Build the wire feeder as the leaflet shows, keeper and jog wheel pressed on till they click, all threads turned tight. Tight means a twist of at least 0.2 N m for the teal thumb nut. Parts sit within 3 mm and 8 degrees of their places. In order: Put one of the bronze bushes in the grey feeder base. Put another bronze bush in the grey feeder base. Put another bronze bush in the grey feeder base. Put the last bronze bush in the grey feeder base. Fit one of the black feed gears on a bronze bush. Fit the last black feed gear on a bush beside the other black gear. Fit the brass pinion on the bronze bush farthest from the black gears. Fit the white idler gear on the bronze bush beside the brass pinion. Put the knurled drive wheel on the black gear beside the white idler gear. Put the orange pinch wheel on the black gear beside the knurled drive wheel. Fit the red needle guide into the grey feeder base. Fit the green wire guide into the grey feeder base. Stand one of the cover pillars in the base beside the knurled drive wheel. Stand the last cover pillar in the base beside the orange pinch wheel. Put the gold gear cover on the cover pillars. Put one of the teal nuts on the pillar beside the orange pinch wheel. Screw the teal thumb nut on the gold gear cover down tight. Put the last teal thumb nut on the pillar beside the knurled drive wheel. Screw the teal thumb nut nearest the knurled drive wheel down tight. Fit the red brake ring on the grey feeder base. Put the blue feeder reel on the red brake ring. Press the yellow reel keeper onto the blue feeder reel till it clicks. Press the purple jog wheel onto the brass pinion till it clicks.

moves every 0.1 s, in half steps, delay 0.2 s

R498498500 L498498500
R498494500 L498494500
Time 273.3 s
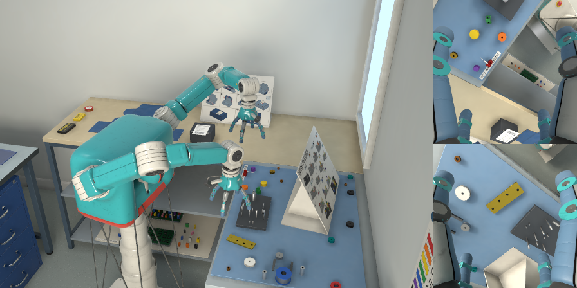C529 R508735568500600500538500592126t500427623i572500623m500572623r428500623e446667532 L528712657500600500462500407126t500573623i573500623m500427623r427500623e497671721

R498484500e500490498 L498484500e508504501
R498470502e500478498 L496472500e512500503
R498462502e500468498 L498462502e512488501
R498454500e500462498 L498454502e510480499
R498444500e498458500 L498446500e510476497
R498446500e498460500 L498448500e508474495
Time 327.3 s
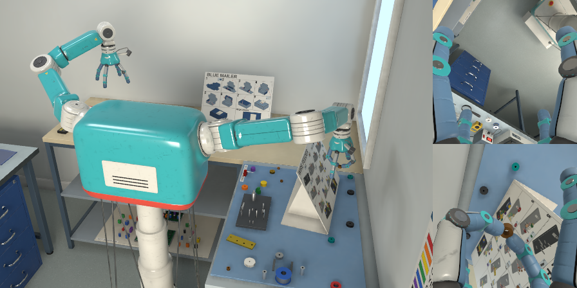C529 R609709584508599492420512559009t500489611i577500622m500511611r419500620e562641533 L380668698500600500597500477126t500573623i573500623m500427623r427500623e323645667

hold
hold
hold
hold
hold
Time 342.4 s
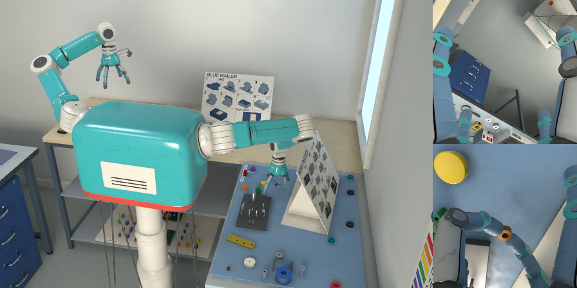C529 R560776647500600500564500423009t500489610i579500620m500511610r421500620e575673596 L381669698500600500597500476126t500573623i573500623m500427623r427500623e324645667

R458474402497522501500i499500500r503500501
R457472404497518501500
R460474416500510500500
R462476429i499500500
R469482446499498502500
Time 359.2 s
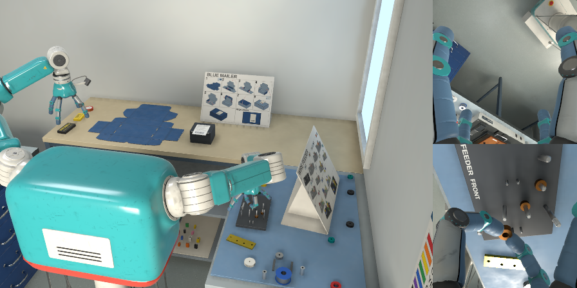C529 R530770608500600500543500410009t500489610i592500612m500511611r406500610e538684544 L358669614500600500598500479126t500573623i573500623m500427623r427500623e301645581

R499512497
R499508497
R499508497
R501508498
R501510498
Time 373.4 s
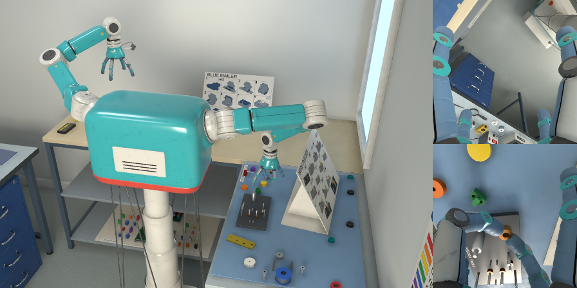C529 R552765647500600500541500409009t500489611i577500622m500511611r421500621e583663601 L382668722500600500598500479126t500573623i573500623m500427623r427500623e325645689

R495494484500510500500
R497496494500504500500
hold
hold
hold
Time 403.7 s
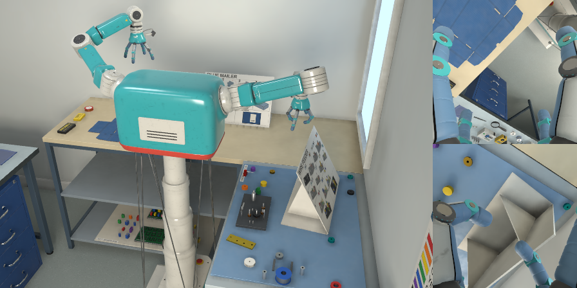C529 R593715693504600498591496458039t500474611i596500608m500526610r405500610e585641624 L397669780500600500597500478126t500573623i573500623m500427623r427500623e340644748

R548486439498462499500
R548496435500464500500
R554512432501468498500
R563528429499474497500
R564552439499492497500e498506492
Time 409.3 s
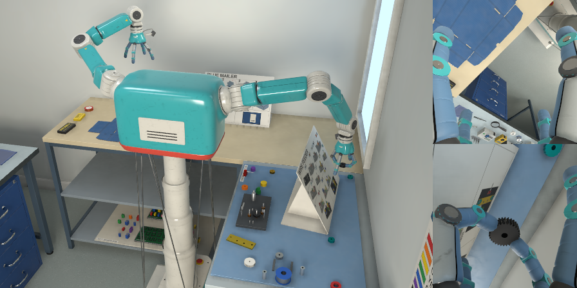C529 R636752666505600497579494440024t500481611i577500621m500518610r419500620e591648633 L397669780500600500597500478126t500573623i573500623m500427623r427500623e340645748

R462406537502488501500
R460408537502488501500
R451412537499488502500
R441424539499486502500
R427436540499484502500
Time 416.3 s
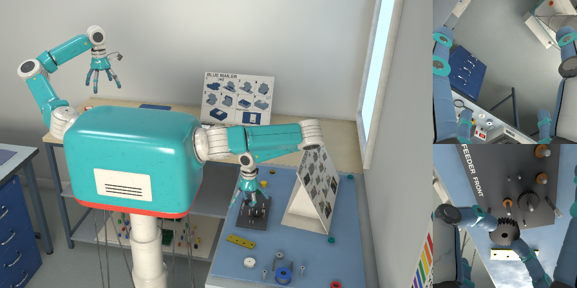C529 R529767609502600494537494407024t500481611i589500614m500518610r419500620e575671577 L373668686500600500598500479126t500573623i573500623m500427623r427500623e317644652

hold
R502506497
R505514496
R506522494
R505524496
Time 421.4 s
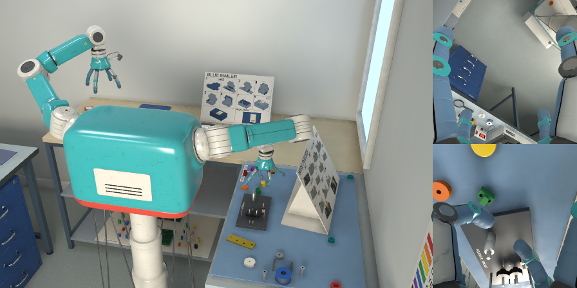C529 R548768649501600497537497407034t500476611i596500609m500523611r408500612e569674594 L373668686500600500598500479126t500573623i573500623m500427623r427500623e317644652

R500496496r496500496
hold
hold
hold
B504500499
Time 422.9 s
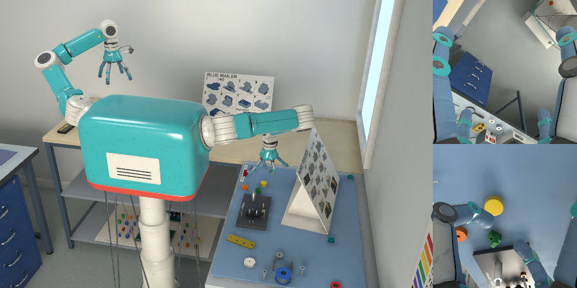C529 R555767669501600498535497406034t500476611i596500609m500523611r408500612e575673614 L380668709500600500597500477126t500573623i573500623m500427623r427500623e323644677

hold
hold
hold
hold
hold
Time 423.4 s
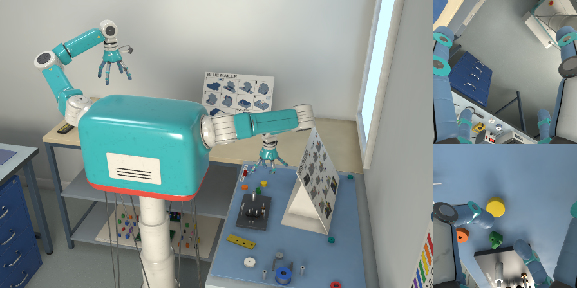C529 R554767670501600497535497406034t500476611i596500609m500523611r408500612e575674615 L380669710500600500598500478126t500573623i573500623m500427623r427500623e323644677

hold
R503502515 B500500500
R508504532
R513510548502498501500
R514514559
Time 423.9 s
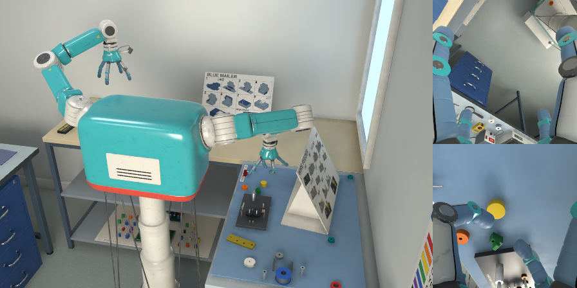C529 R556769675501600497535497407034t500476611i596500609m500523611r408500612e574675617 L380668709500600500598500478126t500573623i573500623m500427623r427500623e323644677

R521520563503504499500
R528522563503512499500
R530522555503518499500
R526522548503518499500
R520518538503516499500
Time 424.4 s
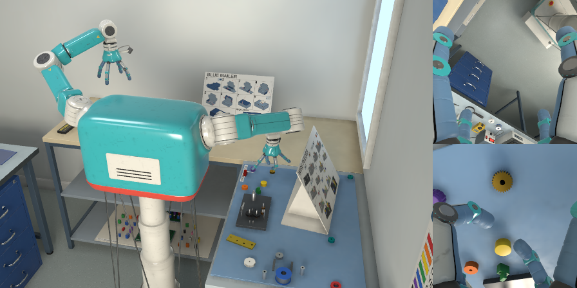C529 R561774690500600499528499404034t500476611i596500609m500523611r408500612e566684628 L380668710500600500598500478126t500573623i573500623m500427623r427500623e323644677

R513512530502512501500
R508504515
R503500504501502498500
hold
hold
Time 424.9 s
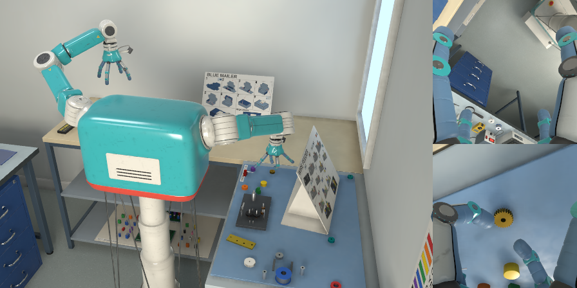C529 R565778697500600499519499402034t500476611i596500609m500523611r408500612e560689634 L380668710500600500598500478126t500573623i573500623m500427623r427500623e323644677

hold
hold
R500496500
hold
hold
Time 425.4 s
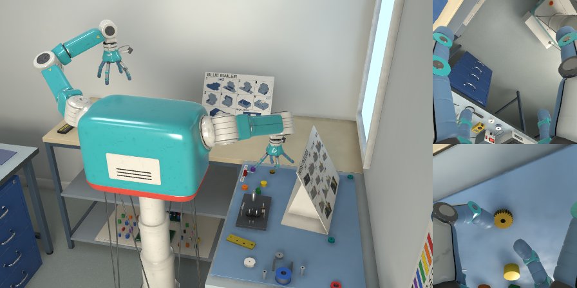C529 R565778697500600500519500402034t500476611i596500609m500523611r408500612e560689634 L380668710500600500598500478126t500573623i573500623m500427623r427500623e323644677

hold
R495506497t500502499m500498499
R491516495t500504498i498500501m500494497r497500498
R492526494t500501500i499500500m500498500r496500496
R494530494t500503499i499500501m500495498r498500498
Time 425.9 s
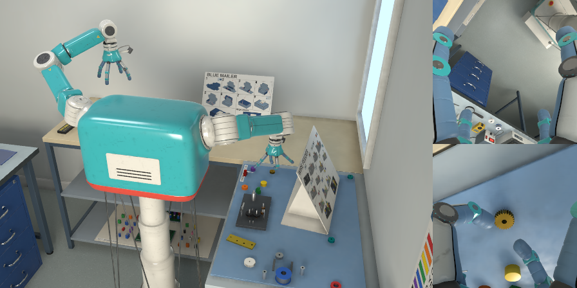C529 R564780697500600500519500402030t500478610i596500609m500521610r408500612e560690634 L380668710500600500598500478126t500573623i573500623m500427623r427500623e323644677

R497524496t500499502i502500499m500502502r497500497
R499516497t500499501
R499510497
R499506497m500502501
Ri501500499
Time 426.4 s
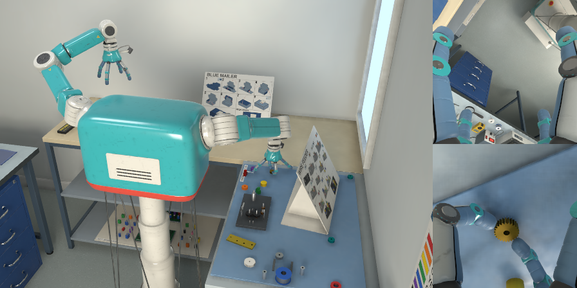C529 R563786696500600500519500402030t500478611i596500609m500521611r404500608e557695635 L380668710500600500598500478126t500573623i573500623m500427623r427500623e323644677

hold
R500496500
hold
hold
Rt500504500i501500499m500496500
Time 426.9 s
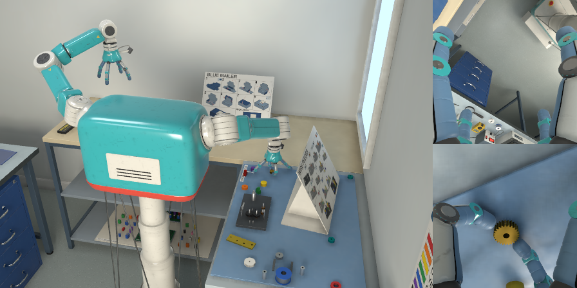C529 R563787697500600500519500402031t500478611i595500609m500522611r404500608e557695635 L380668710500600500598500478126t500573623i573500623m500427623r427500623e323644677

Rt500505500m500495500
Rm500495500
Rt500504500m500495500
Rt500501500m500499499
Rt500501499i501500499m500496497r501500501
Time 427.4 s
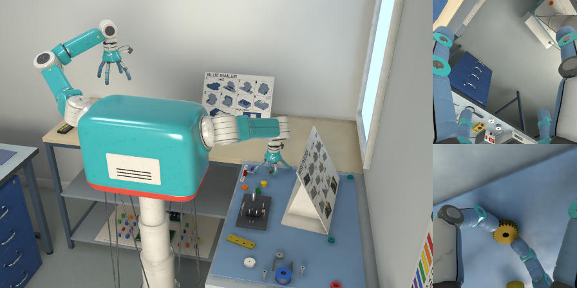C529 R563787697500600500519500402022t500483611i595500610m500518612r404500608e557695635 L380668710500600500598500478126t500573623i573500623m500427623r427500623e323644677

Rt500503496i498500501m500492494r504500503
Rt500506495i495500504m500489493r505500504
Ri494500505r505500504
R499492497t500506497i496500503m500490495r505500504
R499484497t500505498i497500502m500492496r505500504
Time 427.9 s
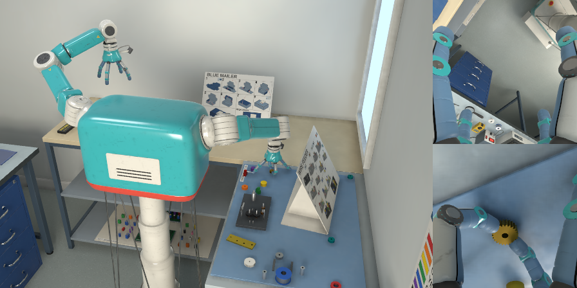C529 R563787697500600500519500402020t500483610i589500615m500516610r408500611e557695635 L380668710500600500598500478126t500573623i573500623m500427623r427500623e323644677

R499472497500502500500t500502499i497500502m500495498r506500504
R500458496500506500500m500496498r506500504
R498444495500512500500t500502499r506500504
R497432494500512500500r505500503
R497434494500502500500r504500502
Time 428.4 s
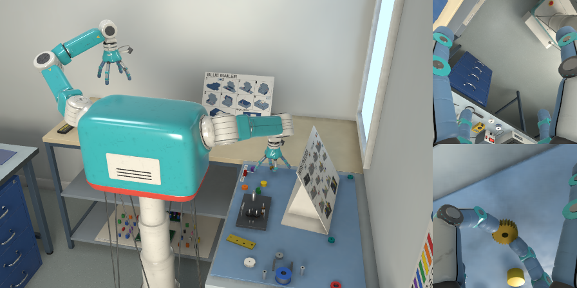C529 R563778696500600500515500401020t500483610i585500617m500516611r416500617e561689633 L380668710500600500598500478126t500573623i573500623m500427623r427500623e323644677

R497444494500490500500
R498458495499486502500
R499472497499488502500
hold
R498494499
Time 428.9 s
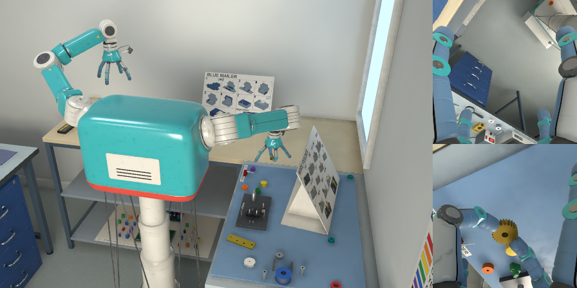C529 R562765695500600499521499402020t500483611i585500617m500516611r420500619e566680630 L380668710500600500598500478126t500573623i573500623m500427623r427500623e323644677

hold
hold
hold
B494500500
B483500500
B472500500
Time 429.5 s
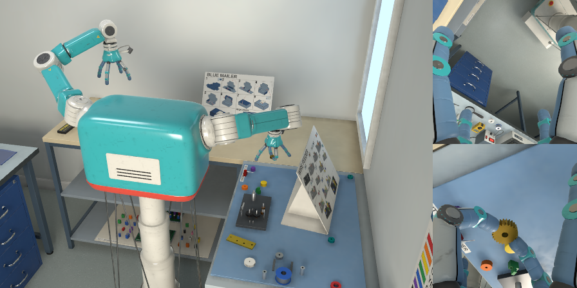C529 R562765695500600499521499402020t500483611i585500617m500516611r420500619e565680629 L380669709500600499598500478126t500573623i573500623m500427623r427500623e323644676

R499492490503500499500 B462500499
R499494493 B453500498
B446500498
B440501498
B436501498
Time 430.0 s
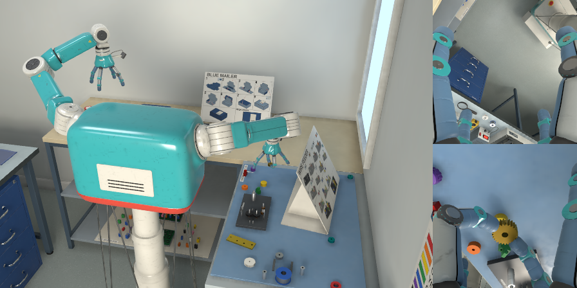C529 R557765672500600500521500402020t500483611i585500617m500516611r420500619e561680606 L375668686500600500598500478126t500573623i573500623m500427623r427500623e318644654

B435500499
B437500500
B441500500
B446500499
Rt500503498m500497499r499500500 B455500499
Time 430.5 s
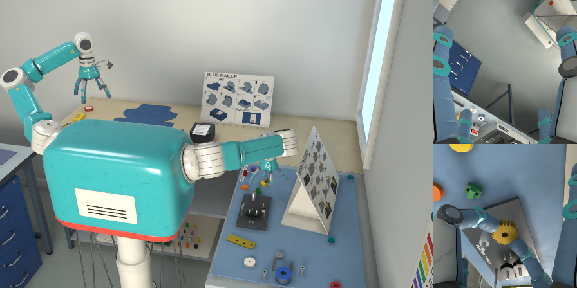C529 R549765638500600500521500402020t500483611i585500617m500516611r420500619e553680573 L367668653500600500597500478126t500573623i573500623m500427623r427500623e310644621

B464500499
B475500499
B487500499
Rm500495498
hold
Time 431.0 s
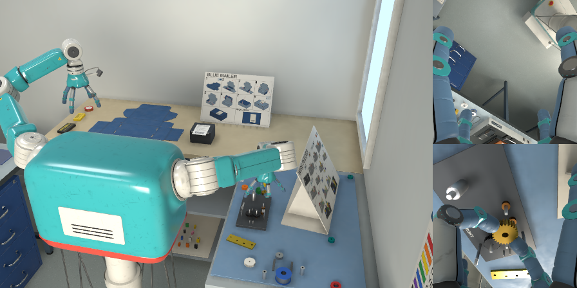C529 R545765621500600500521500402021t500483610i585500617m500517611r419500619e549680556 L363668636500600500597500478126t500573623i573500623m500427623r427500623e306644604

hold
hold
hold
hold
hold
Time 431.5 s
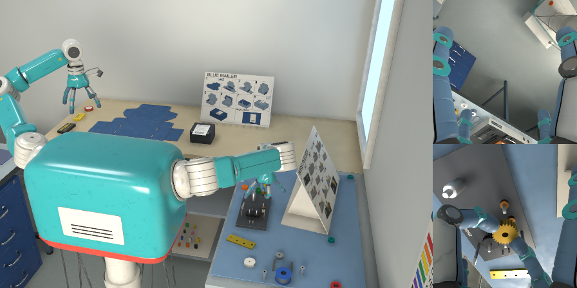C529 R546765621500600500521500402020t500483610i585500617m500516612r419500619e549680555 L364668636500600500597500477126t500573623i573500623m500427623r427500623e307644604

hold
hold
hold
R498494499500496500500
R496492498500492500500
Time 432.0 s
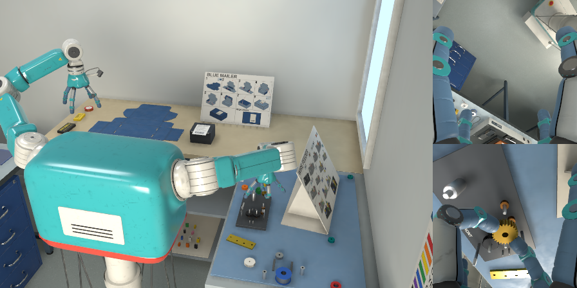C529 R546765621500600500521500402020t500483610i585500617m500516612r419500619e549680556 L364668637500600500597500477126t500573623i573500623m500427623r427500623e307644604

R497502496500492500500
R500516496500494500500
R500514496500496500500
R501504498
hold
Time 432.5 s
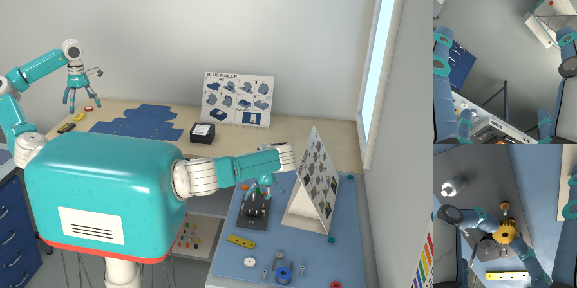C529 R546767621500600500526500404020t500483610i585500617m500516612r419500619e549681556 L364668637500600500597500477126t500573623i573500623m500427623r427500623e307644605

hold
hold
Rt500503499m500495496
R499496497
hold
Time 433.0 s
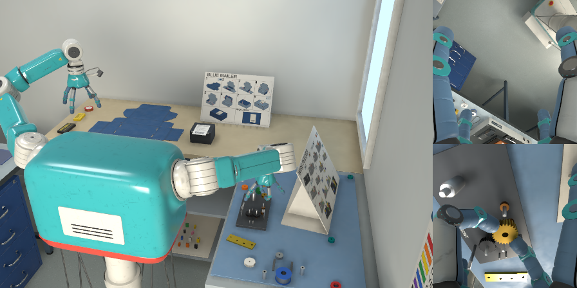C529 R546767621500600500527500404020t500483610i585500617m500516611r419500619e549681556 L364668637500600500597500477126t500573623i573500623m500427623r427500623e307644604

R499496497
hold
hold
Ri502500498m500495498r496500497
Rr494500496
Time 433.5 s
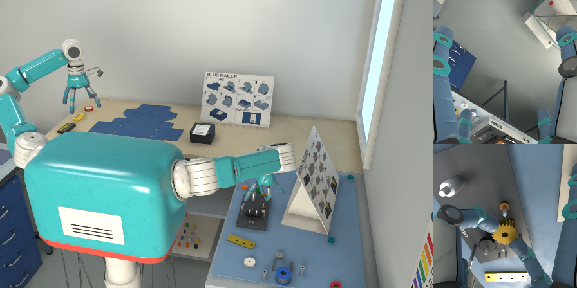C529 R545767621500600500527500404020t500483611i585500617m500516611r419500619e549681556 L364668637500600500597500477126t500573623i573500623m500427623r427500623e307644604

Ri503500498r493500496
Ri505500496r493500496
Ri505500496r494500496
Rr498500498
Ri505500496r498500498
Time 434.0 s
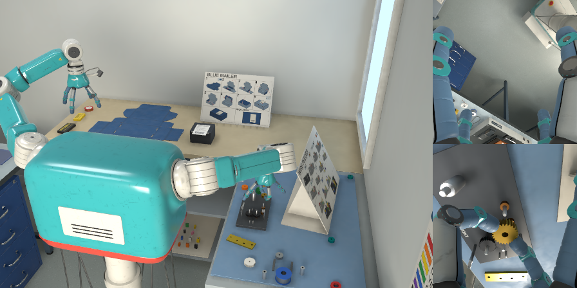C529 R545767621500600500527500404020t500483611i590500614m500516611r409500613e549681556 L364668637500600500597500477126t500573623i573500623m500427623r427500623e307644604

Ri505500495r498500498
hold
hold
R499506497
R497516496
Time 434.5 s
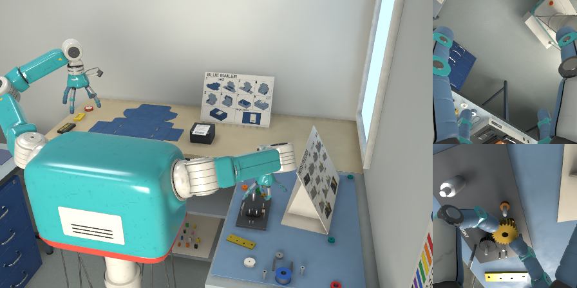C529 R545767621500600500527500404020t500483611i594500609m500516611r407500611e549681556 L364668637500600500597500478126t500573623i573500623m500427623r427500623e307644604

R497524496
R497526496
R497522496
R500516496
R499510497
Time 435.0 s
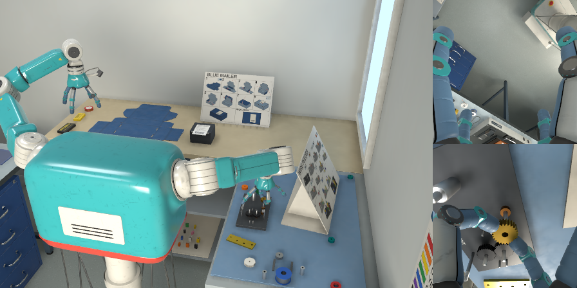C529 R545774620500600500527500404020t500483611i594500609m500516611r407500611e547685557 L364669637500600500597500478126t500573623i573500623m500427623r427500623e307644604

R498506499
R500506500
R501510498
R499516497
R499518497
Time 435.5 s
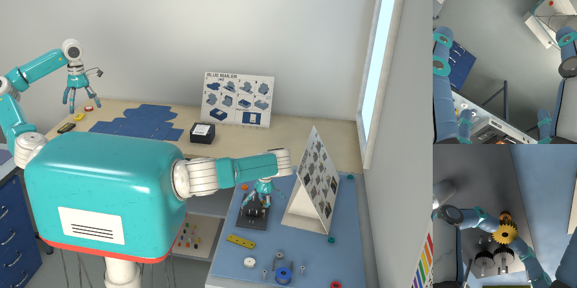C529 R545777620500600500527500404020t500483611i594500609m500516611r407500611e546687557 L364668637500600500597500478126t500573623i573500623m500427623r427500623e307644604

R499514497
R501506498
R500502500
R498500499
hold
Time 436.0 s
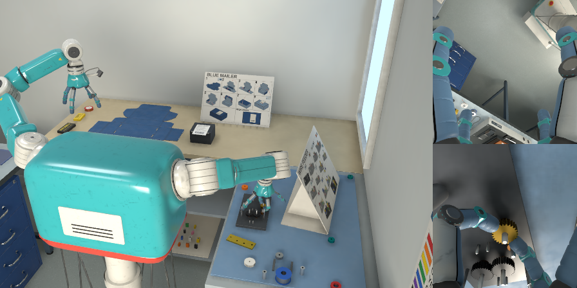C529 R545781620500600500527500404020t500483611i594500609m500516611r407500611e545690558 L364668637500600500597500478126t500573623i573500623m500427623r427500623e307644604

hold
R501498498t500502499i501500499m500496498r497500498
Rt500501500m500499500r499500499
Rt500499500i501500500m500501500r501500501
Rt500498500i501500500m500502500r502500501
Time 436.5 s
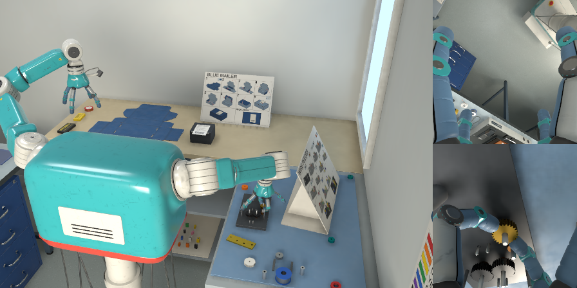C529 R545781620500600500527500404021t500483611i594500609m500516611r405500610e545690558 L364668637500600500597500478126t500573623i573500623m500427623r427500623e307644604

Rt500496500i499500500m500503500
Rt500495500m500504500
Rt500488501i501500500m500512500r498500499
Ri500500501m500512500
Rt500493500i501500500r498500498
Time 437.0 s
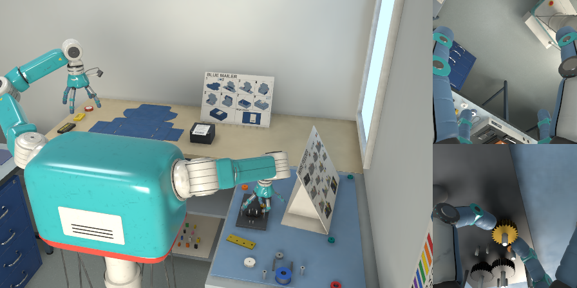C529 R545781620500600500527500404033t500476611i594500610m500522611r406500610e545690558 L364668637500600500597500478126t500573623i573500623m500427623r427500623e307644604

Ri501500499r499500499
Rr499500499
Ri501500499r497500497
R498494499
R499484497
